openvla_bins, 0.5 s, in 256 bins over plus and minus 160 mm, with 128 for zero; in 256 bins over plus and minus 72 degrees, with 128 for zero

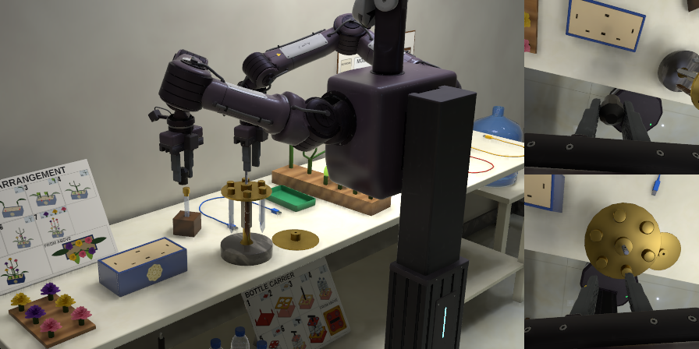R -30 -28 2013, 0 94 35, 50 -30 81, 36. L -203 1 1841, 0 94 34, 63 -27 73, 31. Base. Camera 967, 0 -94 -35

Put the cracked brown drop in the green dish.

118 136 121 128 128 128 83 128 128 128 128 128 128 48 128 128 128
